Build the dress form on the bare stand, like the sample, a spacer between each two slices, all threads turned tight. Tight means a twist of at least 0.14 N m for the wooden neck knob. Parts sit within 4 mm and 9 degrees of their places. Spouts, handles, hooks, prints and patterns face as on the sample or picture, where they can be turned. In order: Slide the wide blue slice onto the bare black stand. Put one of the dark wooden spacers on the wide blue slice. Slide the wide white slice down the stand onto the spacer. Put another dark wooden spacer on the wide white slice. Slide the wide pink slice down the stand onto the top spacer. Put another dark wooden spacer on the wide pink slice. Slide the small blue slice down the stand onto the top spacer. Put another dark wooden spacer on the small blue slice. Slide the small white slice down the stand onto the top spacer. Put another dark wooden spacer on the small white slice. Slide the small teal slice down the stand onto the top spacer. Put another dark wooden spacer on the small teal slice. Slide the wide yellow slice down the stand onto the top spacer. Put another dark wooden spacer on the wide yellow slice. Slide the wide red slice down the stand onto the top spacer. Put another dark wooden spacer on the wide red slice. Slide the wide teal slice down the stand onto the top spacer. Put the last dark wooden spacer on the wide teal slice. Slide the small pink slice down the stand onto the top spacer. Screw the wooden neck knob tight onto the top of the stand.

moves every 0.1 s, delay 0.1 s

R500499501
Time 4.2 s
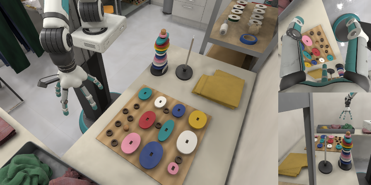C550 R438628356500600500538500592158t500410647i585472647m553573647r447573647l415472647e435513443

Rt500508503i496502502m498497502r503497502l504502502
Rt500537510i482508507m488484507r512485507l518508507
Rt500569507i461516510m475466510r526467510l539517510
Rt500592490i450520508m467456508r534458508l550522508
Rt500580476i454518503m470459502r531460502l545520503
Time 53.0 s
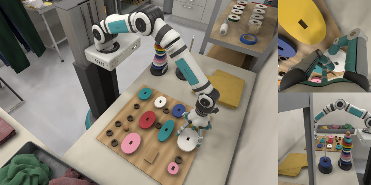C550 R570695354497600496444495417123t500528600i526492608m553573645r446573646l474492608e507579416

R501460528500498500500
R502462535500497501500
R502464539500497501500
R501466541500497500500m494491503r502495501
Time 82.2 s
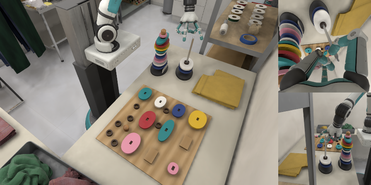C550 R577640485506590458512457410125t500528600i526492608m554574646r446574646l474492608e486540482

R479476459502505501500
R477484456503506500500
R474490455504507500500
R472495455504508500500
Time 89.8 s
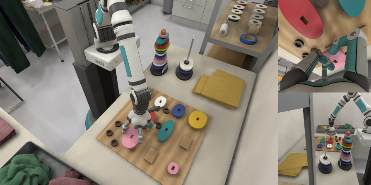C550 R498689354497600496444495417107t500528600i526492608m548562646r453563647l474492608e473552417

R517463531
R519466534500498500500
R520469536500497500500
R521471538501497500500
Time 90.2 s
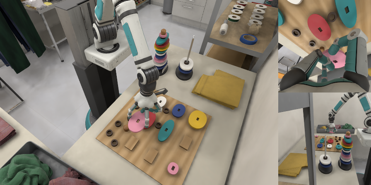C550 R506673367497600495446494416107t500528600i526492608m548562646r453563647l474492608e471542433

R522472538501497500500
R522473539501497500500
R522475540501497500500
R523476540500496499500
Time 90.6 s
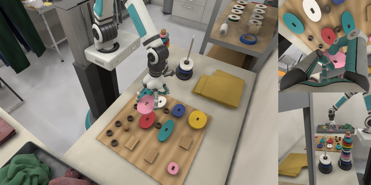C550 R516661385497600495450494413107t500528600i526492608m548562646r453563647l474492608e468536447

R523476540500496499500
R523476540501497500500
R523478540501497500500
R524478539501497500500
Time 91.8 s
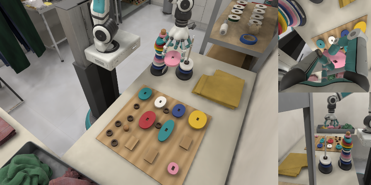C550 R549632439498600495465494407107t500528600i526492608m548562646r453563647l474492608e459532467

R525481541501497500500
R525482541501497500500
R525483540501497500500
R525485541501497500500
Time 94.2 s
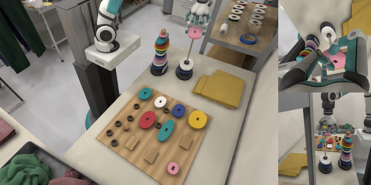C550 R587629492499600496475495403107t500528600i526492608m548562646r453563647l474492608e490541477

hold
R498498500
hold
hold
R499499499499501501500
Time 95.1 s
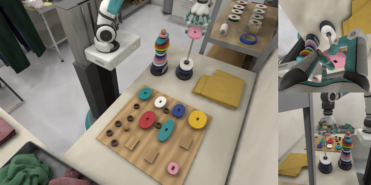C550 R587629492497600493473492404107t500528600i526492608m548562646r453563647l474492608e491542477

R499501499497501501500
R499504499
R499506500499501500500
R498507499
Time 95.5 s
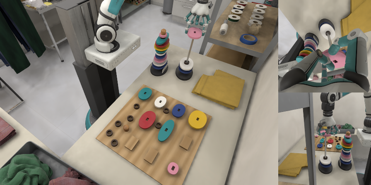C550 R587630492495599489472489405107t500528600i526492608m548562646r453563647l474492608e493542478

R498508500
R498508500
R499509500
R499512499
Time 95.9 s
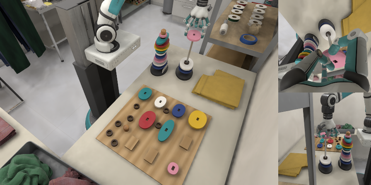C550 R587634492495599489471488405107t500528600i526492608m548562646r453563647l474492608e494543479

R498516499
R498525500
R498533500
R498538500
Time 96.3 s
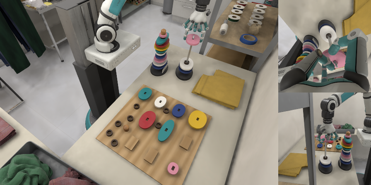C550 R587643492495599489471488405107t500528600i526492608m548562646r453563647l474492608e496544479

R499539500
R499539499
R498539499
R498539500
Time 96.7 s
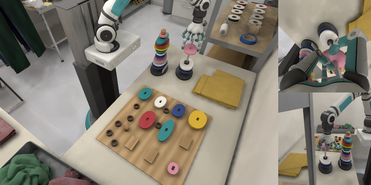C550 R587660492495599489471488405107t500528600i526492608m548562646r453563647l474492608e502549480

R498537500
R499531500m497501501r502500500
R499524500m495502502r503500500
R498515500m493502503r505500500
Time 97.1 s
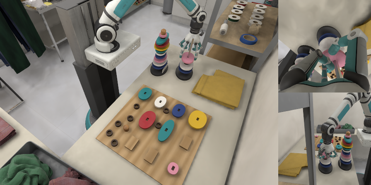C550 R587677492495599489471488405107t500528600i526492608m548562646r453563647l474492608e509555482

R498509499m490502503r508500500
Rm488500502r510500501
R498500499m486499501r511500501
hold
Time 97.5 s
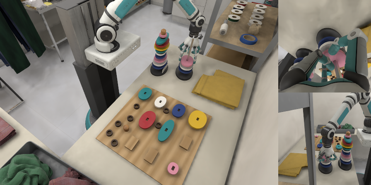C550 R587682492495599489471488405109t500528600i526492608m548565648r452563646l474492608e511557482

hold
Rm502503500r498503501
Rm501501501r499502501
Rm500500502
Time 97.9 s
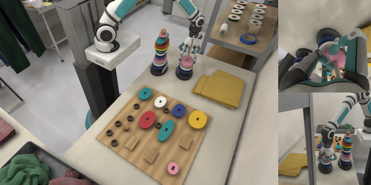C550 R587682492496599489471488405110t500528600i526492608m549565647r451564646l474492608e511557482

Rm499500502r498503501
R499499500m498501501r497504499
Rm500505500r496505499
Rm502509498r495507498
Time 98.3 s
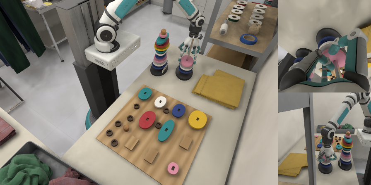C550 R587682491495599489471488405115t500528600i526492608m549567649r449568647l474492608e511557482

Rm505511496
Rm508512493
Rm505504497
Rm502499499r500501500
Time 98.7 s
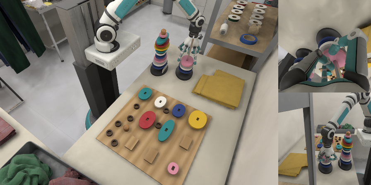C550 R587682492495599489471488405129t500528600i526492608m555579644r444574645l474492608e511557482

Rr501501500
R499498500
R499493501
R499487503
R500480505
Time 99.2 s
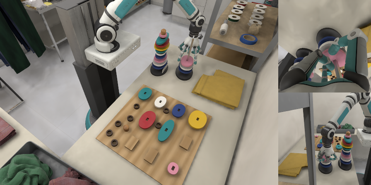C550 R587681492495599489471488405127t500528600i526492608m555576644r445575645l474492608e511556482

R501473507
R501463508500501500500
R501454508499502500500
R498449503499503501500
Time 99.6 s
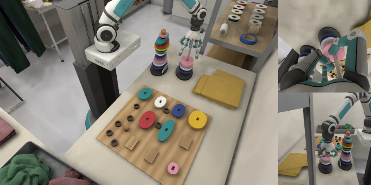C550 R588670495496599489470488405127t500528600i526492608m556576644r445575645l474492608e506552482

R496448498499504501500
R492450490498504501500
R488454482498505501500
R482460473498505501500
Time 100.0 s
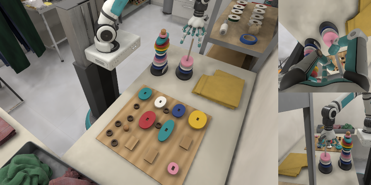C550 R586648494494599487466486407127t500528600i526492608m556576644r445575645l474492608e498546481

R478467467497505501500
R474475463497505501500
R471483461498505501500
R468490460498505502500
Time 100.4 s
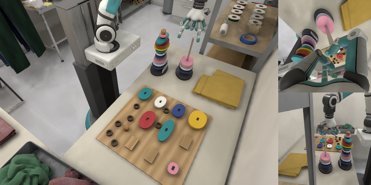C550 R577633480492598484458482411128t500528600i526492608m556576644r445575645l474492608e486539475

R466496461497505502500
R464501462497505501500
R463505463497506501500
R462508465497506502500
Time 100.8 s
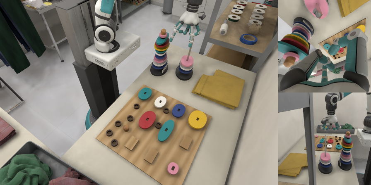C550 R563631463489598482452479415128t500528600i526492608m556576644r445575645l474492608e474534470

R462511467498505502500
R462513467498505501500
R462515467497505501500
R462516468497505502500
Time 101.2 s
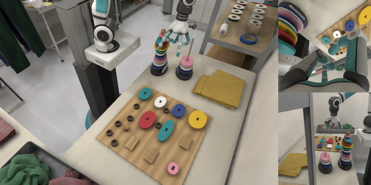C550 R546636448486597480445476420127t500528600i526492608m556576644r445575645l474492608e463532468

R463517469498505502500
R463518468498505501500
R463519468498505501500
R464520468497505502500
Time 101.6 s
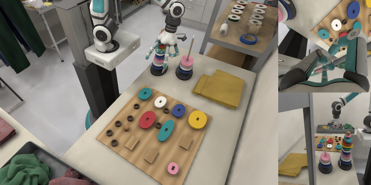C550 R529644433482596478440472425127t500528600i526492608m556576644r445575645l474492608e456531468

R465520467497505502500
R466520466498505502500
R466519466498505502500
R467520465497505502500
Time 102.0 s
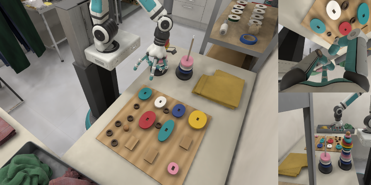C550 R514653419478595477435468431128t500528600i526492608m556576644r445575645l474492608e455531467

R467520465497505502500
R468520464498505502500
R469521464498505502500
R470522463498504501500
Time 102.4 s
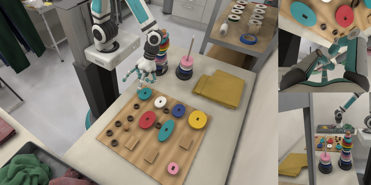C550 R499662404473594477430465437128t500528600i526492608m556576644r445575645l474492608e459532462

R471523463498504501500
R472524464498503501500
R473526465498502501500
R474529466498502501500
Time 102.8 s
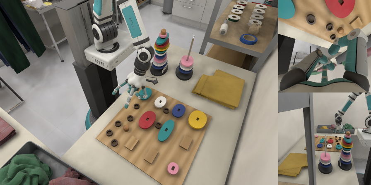C550 R486673388470593477427463442128t500528600i526492608m556576644r445575645l474492608e465534451

R477531469
R483531476
R489529484
R495523491
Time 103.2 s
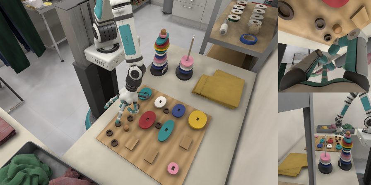C550 R476686375469592477426461444127t500528600i526492608m556576644r445575645l474492608e470541434

R498515497
R499507500
hold
hold
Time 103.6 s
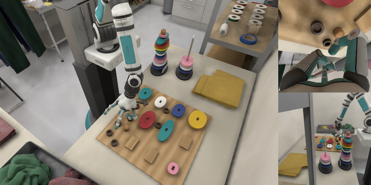C550 R474694373469592477427461444127t500528600i526492608m556576644r445575645l474492608e472545427

hold
hold
R500499500
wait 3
Rm496495502r503496501
Rm490486506r511486506
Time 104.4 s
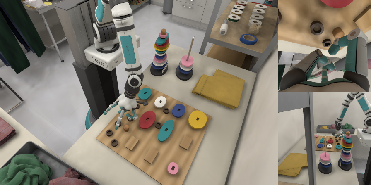C550 R475694373469592476427461444127t500528600i526492608m555576644r445575645l474492608e473545427

Rm490486506r511486506
Rm489486505r510486505
Rm493490502r506491502
Rm495493501r504494500
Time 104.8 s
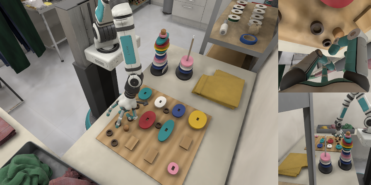C550 R475694373469592476427461444103t500528600i526492608m544561651r456561651l474492608e473545427

Rm496494500r503495500
Rm496495500r503496500
Rm496495499r504495499
Rm497495499
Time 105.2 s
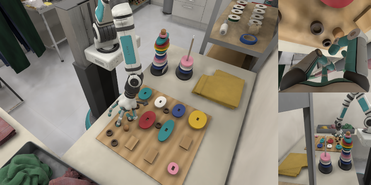C550 R475694373469592476427461444092t500528600i526492608m539554651r460555651l474492608e473545427

Rm497496499r503496499
Rm497495499r503495499
R500501501m496495499r503495499
R500505501m497496498r503495499
R500510500m497496498r503496498
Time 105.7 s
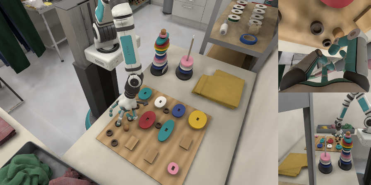C550 R475694373469592476427461444081t500528600i526492608m535547649r465548650l474492608e473545427

R499516500m497496498r503496498
R499520500r503496498
R499518500m498498499
R500513501
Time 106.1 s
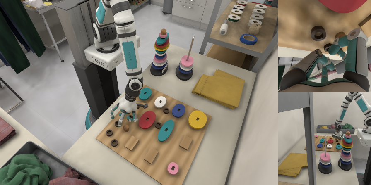C550 R475701373469592476427461444073t500528600i526492608m531543647r469543647l474492608e476549422

R500510501
R499507501
R499503500
R499500500
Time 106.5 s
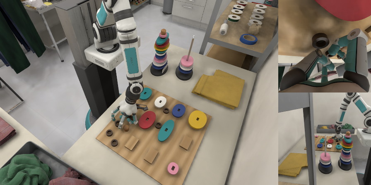C550 R475706373469592476427461444071t500528600i526492608m530542647r469542647l474492608e478553418

hold
hold
Rm494491500r507491500
Rm494492501r506492501
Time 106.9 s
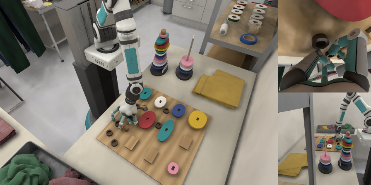C550 R475706373469592476427461444071t500528600i526492608m530542647r469542647l474492608e478553418

Rm494492501r506492501
Rm494492500r506492500
Rm494491500r507491499
Rm494491499r507490499
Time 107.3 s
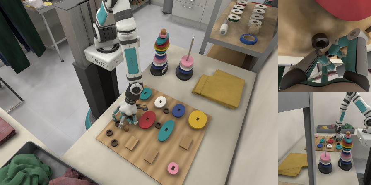C550 R475706373469592476427461444058t500528600i526492608m524534648r475534648l474492608e478553418

Rm494490499r508490498
Rm493490498r509490497
Rm493492498
Rm493493498r508493497
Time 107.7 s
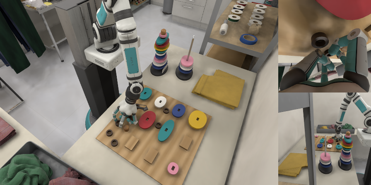C550 R474706372468592476427460445052t500528600i526492608m523529649r478529648l474492608e478553418

Rr508495498
hold
hold
R500497501
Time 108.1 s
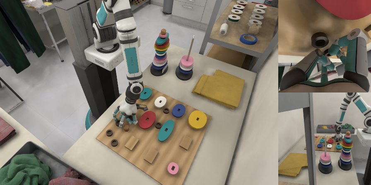C550 R474706372468592476427460445050t500528600i526492608m523529649r478527648l474492608e478553418

R500490501
R500482501m492497498r507498498
R501476503m492499499r507499499
R507468507500498500500
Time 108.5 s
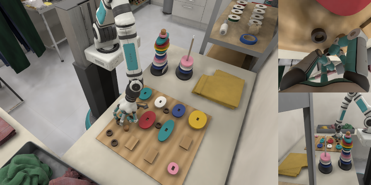C550 R475700373469592476427461444047t500528600i526492608m523525648r478525648l474492608e476550422

R514462512500495500500m492500499
R521460518500492500500r507498498
R525461522500489501500r508497498
R527463524500487501500
